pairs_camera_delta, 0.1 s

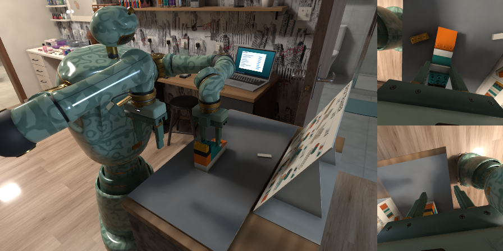R -111 42 651, 4 86 51, -84 -25 49, 66. L 76 50 793, 7 86 50, 83 23 -51, 47. Base. Camera 544, -5 -86 -51

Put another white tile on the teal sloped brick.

R: position x=+0 y=+0 z=+0 | L: position x=+3 y=+4 z=+1 grip=-10 | base forward=+0 left=+0 turn_left=+0.0
